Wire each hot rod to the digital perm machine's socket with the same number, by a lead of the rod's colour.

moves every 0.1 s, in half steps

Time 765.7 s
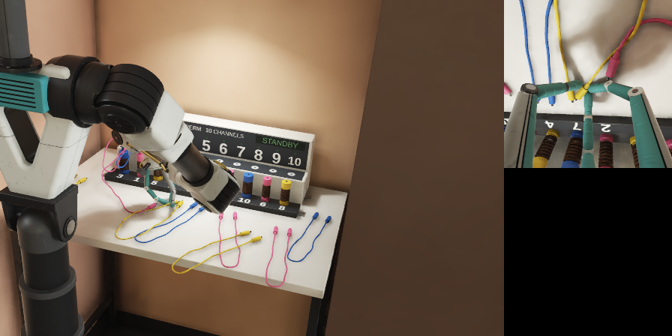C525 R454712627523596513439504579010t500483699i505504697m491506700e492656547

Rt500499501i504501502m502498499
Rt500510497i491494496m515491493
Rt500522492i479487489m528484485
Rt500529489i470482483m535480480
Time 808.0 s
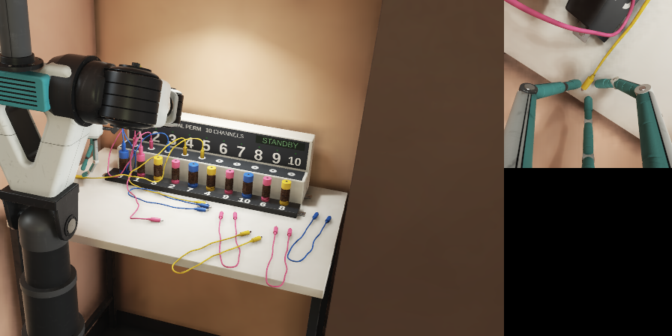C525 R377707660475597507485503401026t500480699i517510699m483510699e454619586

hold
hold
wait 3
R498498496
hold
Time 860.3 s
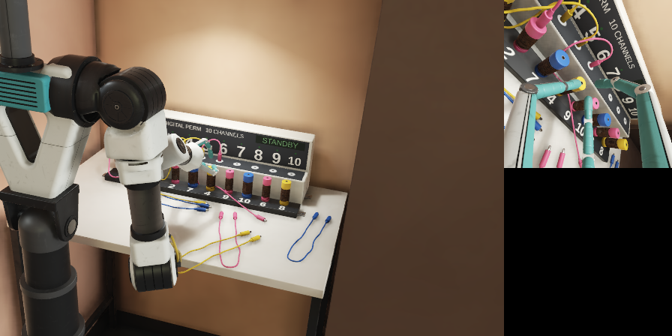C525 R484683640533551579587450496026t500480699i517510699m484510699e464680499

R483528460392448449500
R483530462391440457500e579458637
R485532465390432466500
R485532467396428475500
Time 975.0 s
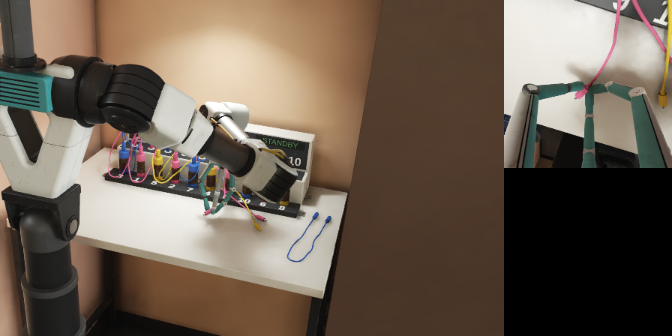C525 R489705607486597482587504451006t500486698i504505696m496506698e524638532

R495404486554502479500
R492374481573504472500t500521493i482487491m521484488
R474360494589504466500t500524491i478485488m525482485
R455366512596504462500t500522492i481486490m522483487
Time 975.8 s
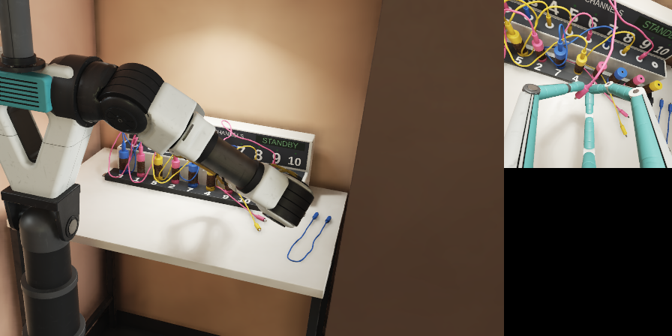C525 R485670622521567571592511462005t500487698i504505696m496506697e530639507

R569496582579464422500e456564376
R578516575567468421500t500528489e440574386
R563536566548476438500e424580421
R545550562e417580461
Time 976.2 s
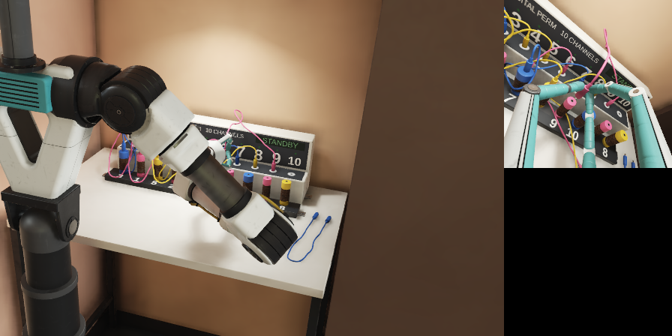C525 R498669636526527593596484478005t500487698i504505696m496506697e521651491

R530550553510494483500e425568490
R517538540t500524491i478484488m526481485e442550503
R508526525t500519493i484488492m519484489
hold
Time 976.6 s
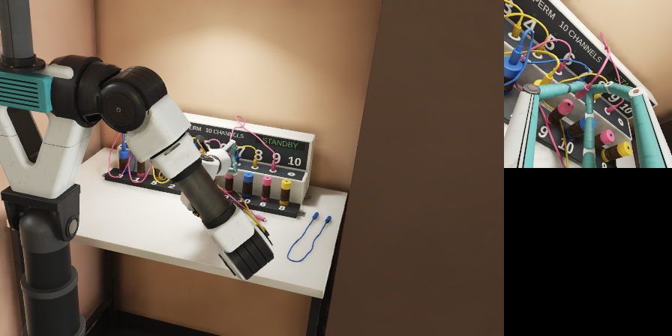C525 R501675643525524594596480479006t500487698i504506696m496506698e511661490

hold
hold
hold
R498506500e487508493
R498514500502500498500e475516490
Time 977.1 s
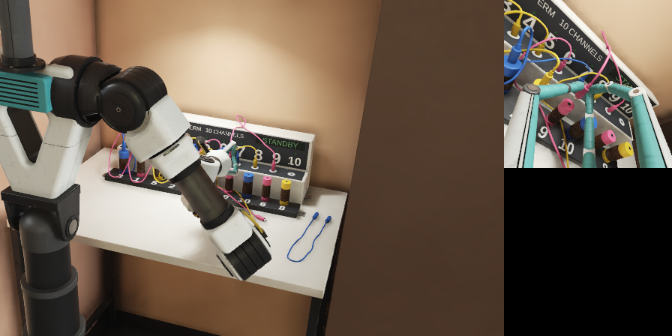C525 R501676643526524594596480479006t500487698i504506696m496506698e510661490

R498522500e465524487
R498526498e461526487
R498528498e461526487
R498528498e461522489
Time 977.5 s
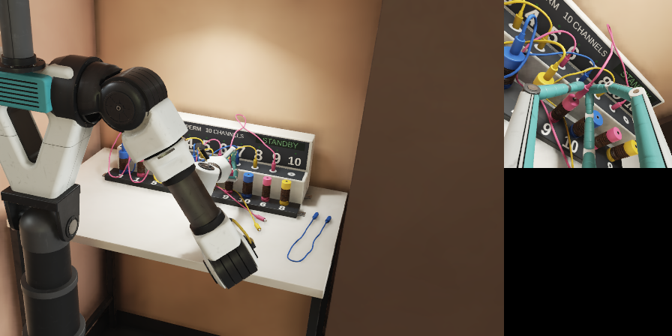C525 R501681643526523594596480479006t500487698i504506696m496506698e503666488

R498520500e465520491
R498516498e471516491
Rt500522491i480485489m522482487
Rt500525490i476483487m525480485
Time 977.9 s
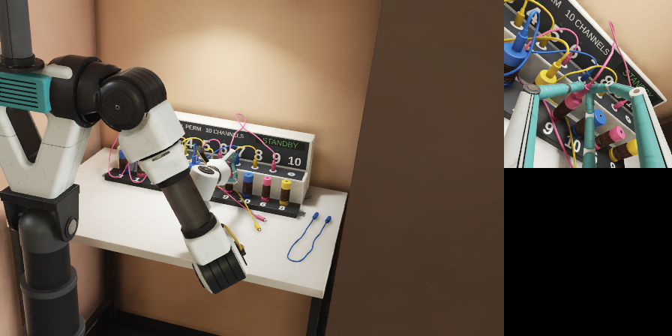C525 R501682643526522594596480479006t500487697i505506696m496506697e498669487

Rt500528488i472481484m528478482
hold
hold
R502514498t500534484i464477477m536473475
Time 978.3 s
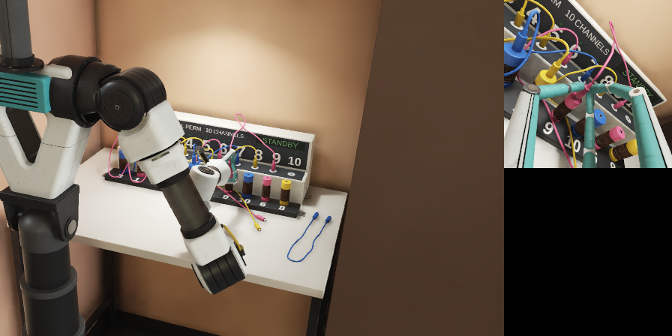C525 R501682643526522594596480479005t500487697i505506696m497506697e498669487

R504518498t500536483i462475475m538472473e478510494
R504524498m538472472e468514493
R502526498i461475474e462518493
R502524500e464516495
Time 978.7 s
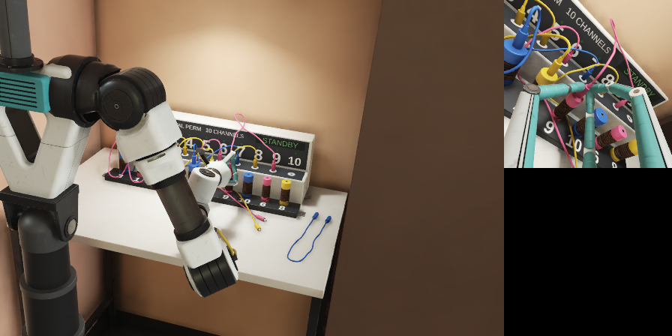C525 R501684643525522594596480479005t500488697i504506696m497506697e494671486

R502528498498502500500
R502528498i462474475m539473472
R502528498
hold
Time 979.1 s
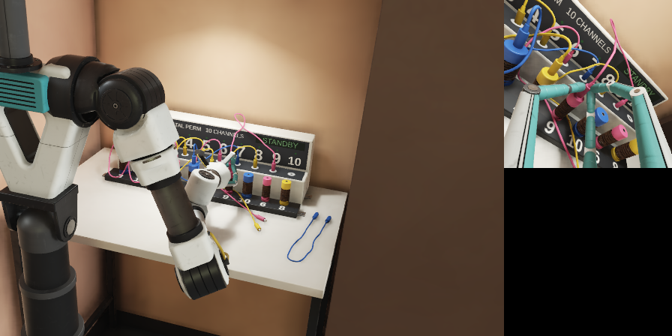C525 R501684643526521594596480478005t500489696i506507697m499507697e489673486

hold
R504510500t500533485i462475475m536473474
R502496500t500525490i471481484m526480483
R502494500t500509497i490493496m509493495
Rt500499500i501500500m500501500
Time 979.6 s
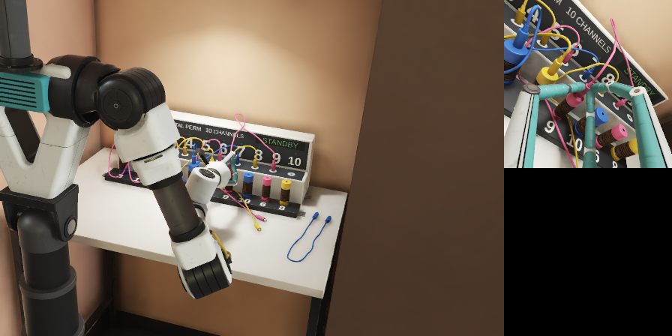C525 R501684643526522594596480479006t500488697i506506697m498506697e491672486

Ri502501500m500501500
Rt500500499i502501500m499501499
Rt500500499i502501500m499501499
R500496498i501501500m499501500
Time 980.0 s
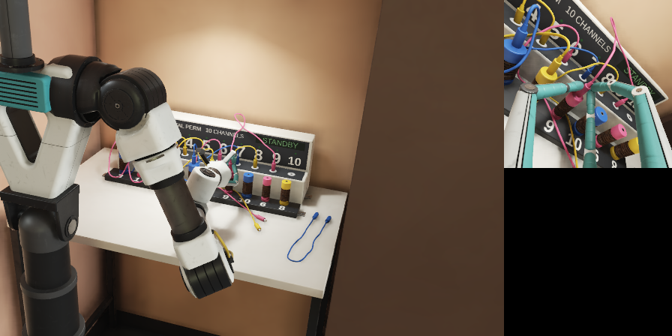C525 R502684643526523594596480479011t500485697i509508697m497508697e491672486

R499492492
R495488484t500501500i501501500m499501500
R489482469t500501500
R484474450e516486455
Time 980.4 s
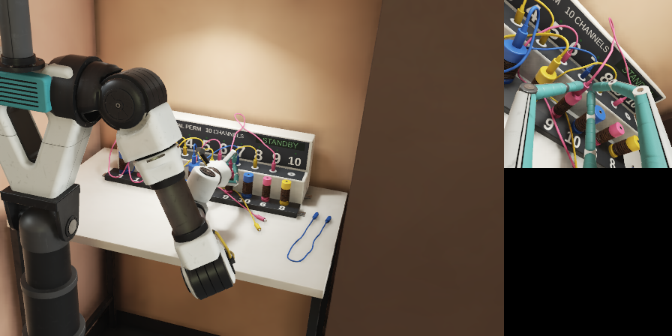C525 R502683641526523594595480478013t500485696i510509697m496509697e492671484

R474464424496500502500t500498501i503501501m494501501e532472434
R471454399488500503500t500497502i504501502m490502502e555454422
R468446383465500511500i505501502m490501502e601424442
R464448378442500517500t500498501i504500501e632406483
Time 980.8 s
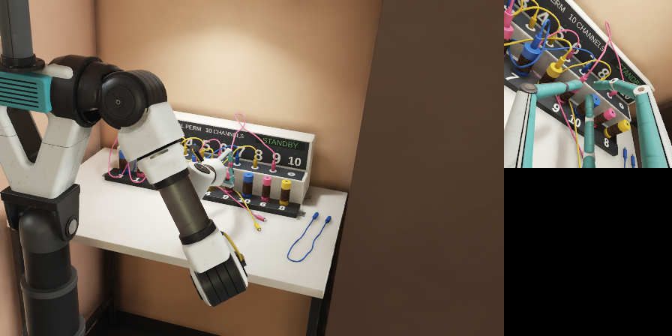C525 R498677626526530592596481479022t500482698i514510699m487510699e500665473

R465458395434500518500t500499501m497500501e625412519
R469474417443498513500t500499501m498500501
R478484448461498507500
Rm499500500
